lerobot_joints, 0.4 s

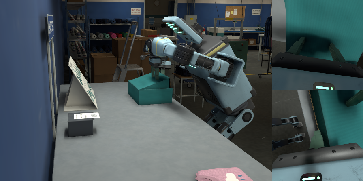R joints 138 39 -86 135 97 -70 7, 365 -50 113, 11 37 -92, 99 1 12, 0. L joints 143 22 -88 102 -68 95 81, 448 53 154, -5 -1 -100, 0 -100 1, 80. Torso joints 307. Base. Camera 965 1810 515, -21 -95 -24, -98 22 0
{"right_j1.pos": 137.5, "right_j2.pos": 38.6, "right_j3.pos": -86.2, "right_j4.pos": 135.0, "right_j5.pos": 97.1, "right_j6.pos": -70.1, "right_j7.pos": 6.7, "right_grip.pos": 0, "left_j1.pos": 142.5, "left_j2.pos": 22.5, "left_j3.pos": -88.2, "left_j4.pos": 102.3, "left_j5.pos": -68.1, "left_j6.pos": 94.8, "left_j7.pos": 81.4, "left_grip.pos": 73, "t1.pos": 306.8, "forward.pos": 0.0, "left.pos": 0.0, "turn_left.pos": 0.0}

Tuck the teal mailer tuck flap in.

{"right_j1.pos": 137.9, "right_j2.pos": 38.7, "right_j3.pos": -85.6, "right_j4.pos": 135.0, "right_j5.pos": 98.6, "right_j6.pos": -70.5, "right_j7.pos": 6.7, "right_grip.pos": 23, "left_j1.pos": 142.3, "left_j2.pos": 22.4, "left_j3.pos": -88.3, "left_j4.pos": 102.3, "left_j5.pos": -68.1, "left_j6.pos": 94.8, "left_j7.pos": 81.3, "left_grip.pos": 73, "t1.pos": 306.8, "forward.pos": 0.1, "left.pos": 0.0, "turn_left.pos": 0.0}
